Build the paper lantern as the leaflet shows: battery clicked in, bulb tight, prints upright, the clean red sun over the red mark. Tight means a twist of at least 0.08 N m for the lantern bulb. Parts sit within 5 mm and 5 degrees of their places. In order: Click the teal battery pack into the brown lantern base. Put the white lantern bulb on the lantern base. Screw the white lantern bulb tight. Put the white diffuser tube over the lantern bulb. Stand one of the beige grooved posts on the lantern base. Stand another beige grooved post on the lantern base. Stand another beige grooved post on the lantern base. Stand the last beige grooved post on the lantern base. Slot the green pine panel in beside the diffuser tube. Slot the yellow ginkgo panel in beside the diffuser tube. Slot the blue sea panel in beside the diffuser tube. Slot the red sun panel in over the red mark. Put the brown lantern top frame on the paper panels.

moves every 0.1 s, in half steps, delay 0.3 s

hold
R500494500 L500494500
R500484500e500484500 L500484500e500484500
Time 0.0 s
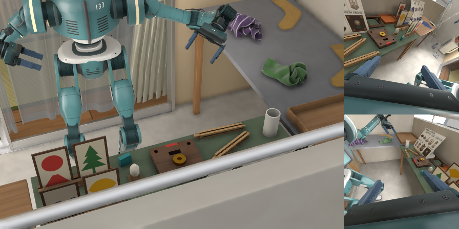C541 R380758620590544506519474405110e299789656 L530775657445552435417478552110e531787748

R500474500e499472502 L500474500e499472502
R500476500e499474502 L500476500e497474501
R500488500 L500488500e498488499
hold
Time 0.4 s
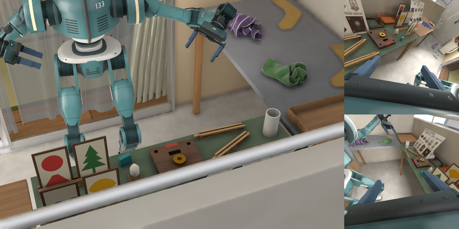C541 R381755620590544506519474405110e299787656 L530772657445552435417478552110e531785748

hold
L500500500
hold
hold
L498500499
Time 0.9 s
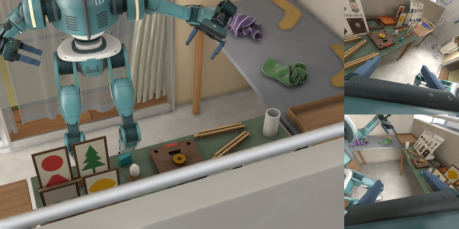C541 R381753620590544506519474405110e299784656 L530770657445552435417478552110e531782748

L495502496
L489502491501502503500
L484504487503504503500e504504486
L477506483505506504500e503508477
L469506480506506507500e502508475
L465504476506506507500e503506473
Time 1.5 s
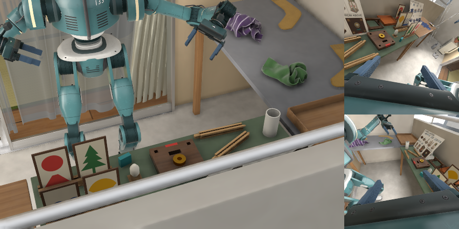C541 R381753620590544506519474405110e299784656 L529770656445552435418477552110e531782748

L459506474506508507500e505506469
L452506470508510508500e506504466
L447504471508510506500e506500461
L443502471509512504500e505500459
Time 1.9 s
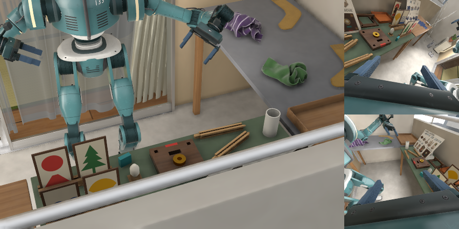C541 R381753620590544506519474405110e299784656 L523772651440552440421472555110e532783742

L438504471512512503500e505498454
L437504470513512501500e506494450
L435502474513512501500e507490453
L433502478513512499500
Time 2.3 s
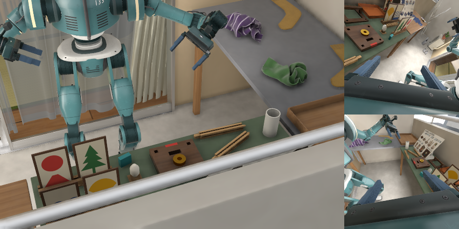C541 R381753620590544506519474405110e299784656 L511773645432553449427464559110e533783734

L435502483514512497500
L437502486516512494500e505478452
L439504489515510491500e508470457
L445506491515508491500e506468461
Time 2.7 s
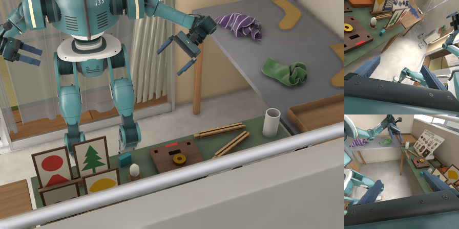C541 R381753620590544506519474405110e299784656 L497773639428557461433458561110e534781723

L451506496516508489500e505468463
L457508499514506487500e504466465
L462510501513504486500e503466468
L469510502513502486500e503466473
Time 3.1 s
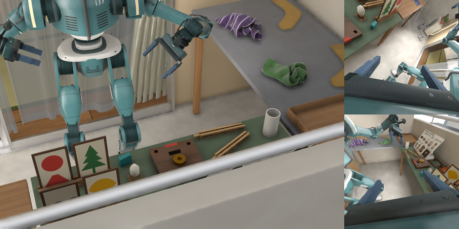C541 R380753620590544506519474405110e299784656 L483774636429565475436454561110e536776713

L474510504513500486500e502464475
L479510504511500485500e502466479
L485510504508500486500e501468483
L489510504507498488500e501470487
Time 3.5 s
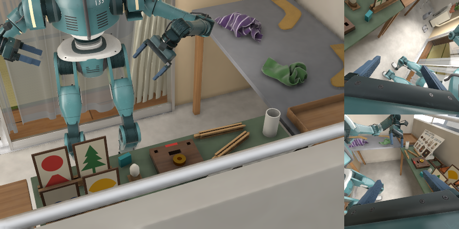C541 R381753620590544506519474405110e299784656 L474776636435575485433454559110e536768706

L493510506507498488500e500476489
L496508505507498490500e501474492
L498506504506498492500e500478491
L501504503505498493500
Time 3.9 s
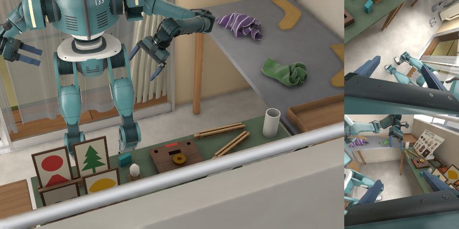C541 R380753620590544506519474405110e299784656 L470779636444582490428457555110e537761702

L499504502
L500502500501500498500e502490501
L500500500e503492503
hold
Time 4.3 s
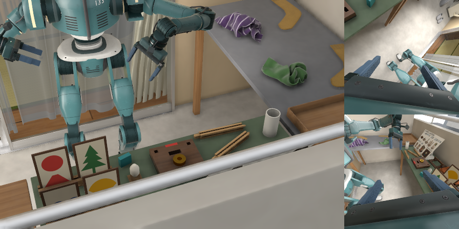C541 R381753620590544506519474405110e299784656 L470780637449586494425460552110e537757700

hold
hold
B501500500
B505503501
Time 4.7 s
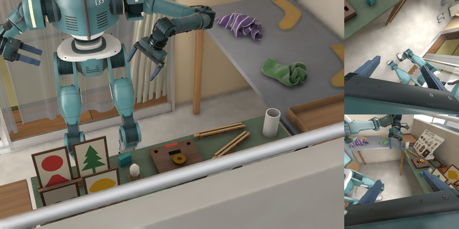C541 R380753620590544506519474405110e299784656 L470780637450586494425460552110e537756700

B513507503
B523512506
B532516508
B539520509
B545524510
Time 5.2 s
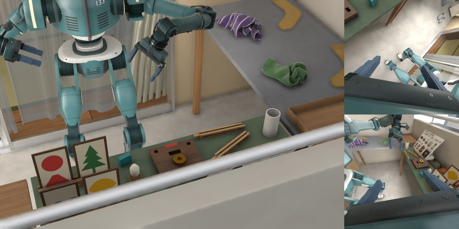C541 R382753618590544506519474405110e301784654 L472780636450586494424460552110e539756698

B550527512
B555530513
B558531514
B559531514
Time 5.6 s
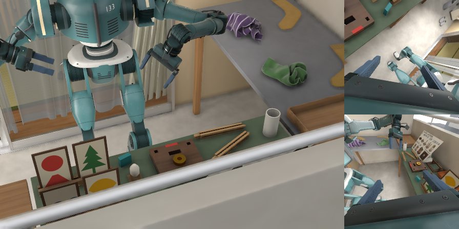C541 R398753603590544508521474406110e315784637 L486780624450586492423460550110e551756688

B559531515
B558531514
B555530513
B550527512
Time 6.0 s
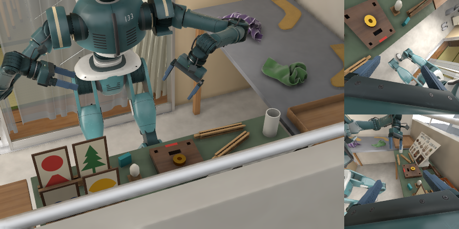C541 R422753581589544512525474407110e338784612 L510780606451586490421460546110e572756673

B545524511
B539520509
B532517508
B524513506
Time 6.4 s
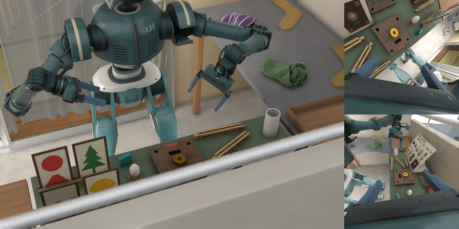C541 R447753561588544516529474408110e361784588 L533780589451586488419460543110e592756659

B515508504
B506503501
hold
hold
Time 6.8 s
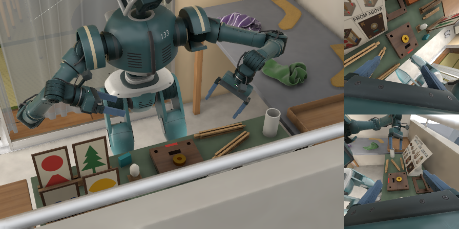C541 R462753550588544518532474409110e376784575 L547781580451586487418460541110e605756651

hold
hold
hold
hold
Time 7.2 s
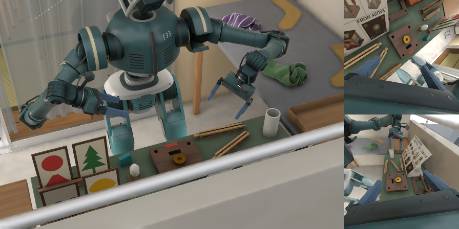C541 R462753549588544518532474409110e377784574 L548780579451586487418460541110e606756651

E494503
E478512
E461522
E457524
E469517
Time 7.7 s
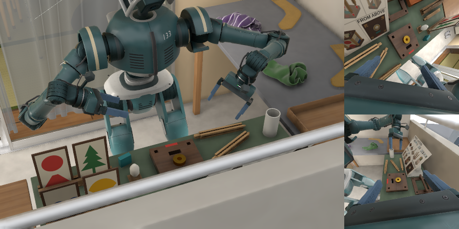C541 R463753549588544518532474409110e377784574 L549780579451586487418460541110e606756651

hold
hold
hold
hold
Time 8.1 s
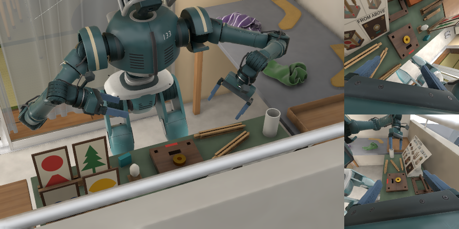C541 R463753549588544518532474409110e377784574 L549780579451586487418460541110e606756650

hold
hold
R502512507496498516460 L514486531503500499500
R504528517490496531460 L529474563504500500500
R508540524488494536460 L534470578
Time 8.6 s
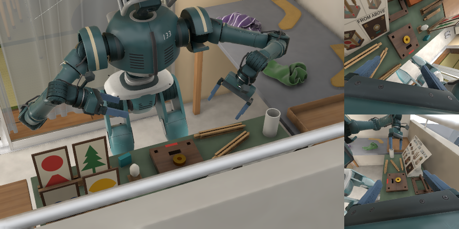C541 R463753549588544518532474409110e377784574 L549780579451586487418460541110e606756650

R508552524488494536460 L530476578503502499500
R504562523487496534460 L529480575
R502568522487498534467 L530484578499500502500
R500572523488498536500 L532490579
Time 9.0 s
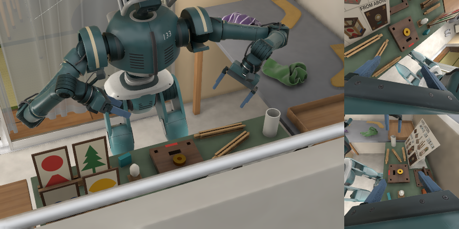C541 R464760553576563517540476412081e377779571 L555775592452587488418460540110e608753661

R498572523488498536500 L530494572497500503500
R494576521488496536500 L518498543
R490580522486498535500e507496494 L505500515500500500500
R488582521486500535500e502492494
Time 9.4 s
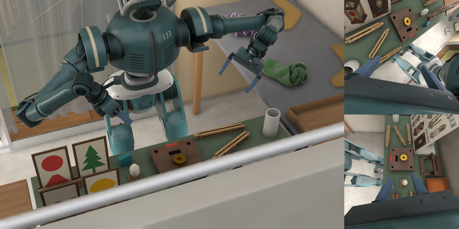C541 R464775558556582512548479415045e377777569 L561772609452587488418460541110e606749682

R488580521486500535500e506490490
R488578519486498535500e515488484
R487576518488500536500e521490480
R485574516489500534500e526492478
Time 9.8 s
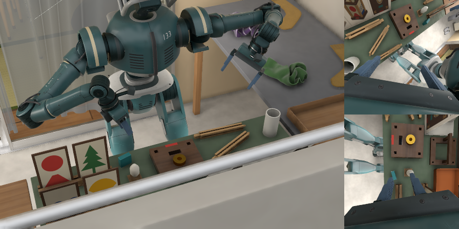C541 R462793563532595503554485417044e379776568 L563772613451586487418460541110e604747690

R486570514489500534500e536494473
R488564510488500536500e548494469
R489558506486502535500e553494469
R490546505489502530500e549494474
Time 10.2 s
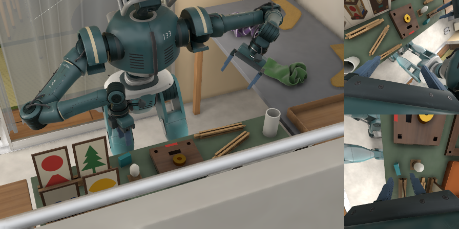C541 R460810567506600494558492419044e383774564 L563772613451586487418460541110e604746690

R493534502493500523500e540494479
R496518500497500514500e523488485
R500506500499500504500e507488492
R500500500e500486496
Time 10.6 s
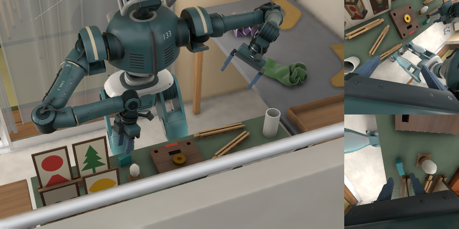C541 R457821568481597486558499419044e394773558 L563772613451586487418460541110e604746690

Re500486496
hold
hold
hold
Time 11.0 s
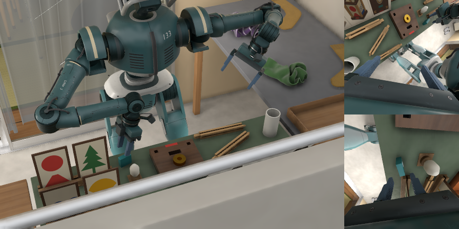C541 R457823568478596484558500419044e397770555 L563772613451586487418460541110e604746690

R502524501501498498500e498496499
R502546501e496498499
R501548498e502506501
R500540500
R500524500
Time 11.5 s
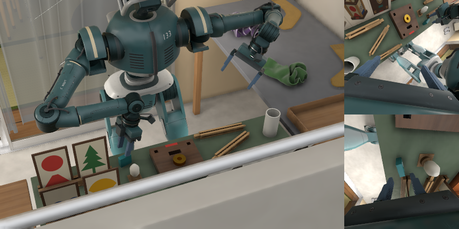C541 R457825568478596485559500419044e397769555 L563772613451586487418460541110e604746690

hold
hold
R499500502500498500460
R499500502500498500460
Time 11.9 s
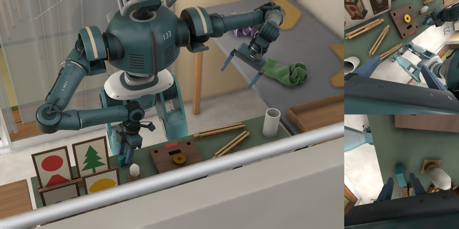C541 R457833568479596484559500419044e397771555 L563772613451586487418460541110e604747690

R500500500500500500460
R500500500498500499465
hold
R500500500
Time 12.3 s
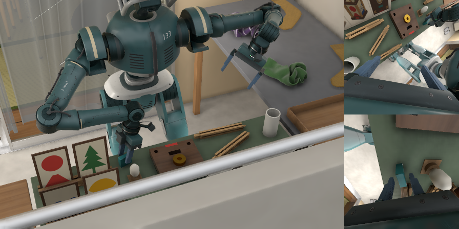C541 R457833568479596484560500420035e397771555 L563772613451586487418460541110e604747690

hold
hold
R518466503503506497500
R540436507507510494500
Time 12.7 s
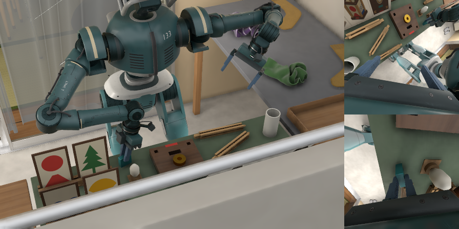C541 R457833568479596483560499420017e397771555 L563772613451586487418460541110e604747690

R562436511507510494500e558464473
R578454515504512495500e583452468
R587468514504514495500e593462476 L500500500
R589480513503514497500e593484486
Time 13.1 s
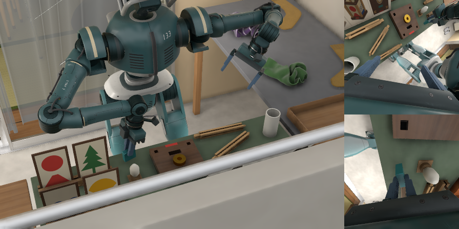C541 R463825569481597488556500417017e400769554 L563772613451586487418460541110e604747690

R592492512503512499500e598496495
R594500512500512500500e601488500
R591504514497514501500e602480507
R585506513496516505500
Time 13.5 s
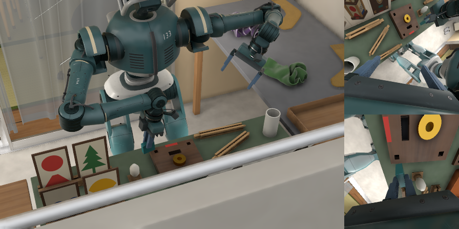C541 R482819573482598492547502412017e419761548 L563772613452587487418460541110e604746690

R567512511495514507500
R546516509493512506500
R522510504494506504500
hold
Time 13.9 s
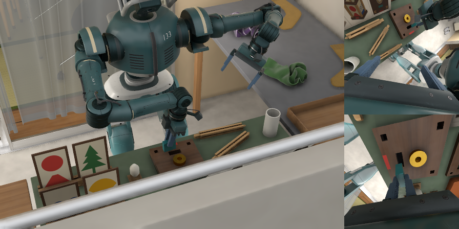C541 R502820576478597493537502407017e442759550 L563772613451586487418460541110e604747690

hold
R500500500
hold
R500500500
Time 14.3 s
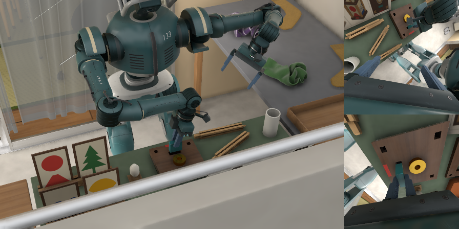C541 R506822577475596491533500406017e450760553 L563772613451586487418460541110e604747690

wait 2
R500502500
R499506502
R497510501500502500500
R497510501
R500510500
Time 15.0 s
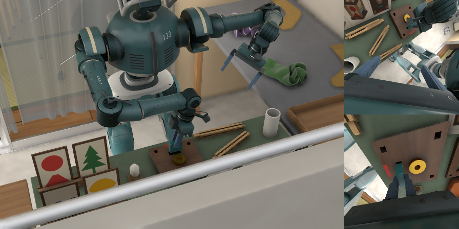C541 R506822577475596491534500406017e450760553 L563772613451586487418460541110e604747690

R500510500
R500510500
R500510500
R500510500
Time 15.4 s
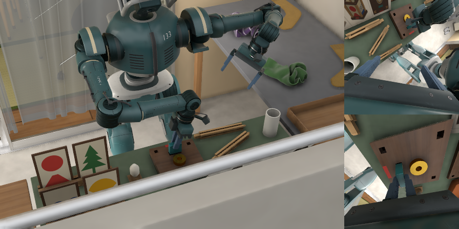C541 R506824577475596491533500405017e450761553 L563772613451586487418460541110e604747690

R500510500
R500510500
R500512500
R500514500
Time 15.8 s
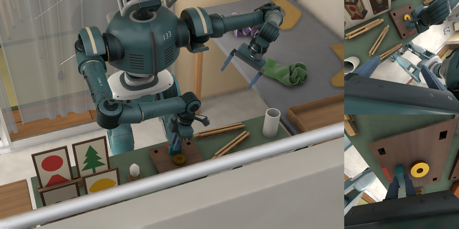C541 R505827577475596491533500406017e450763553 L563772613451586487418460541110e604747690

R500514500
R500512500
R500514500
R500518500
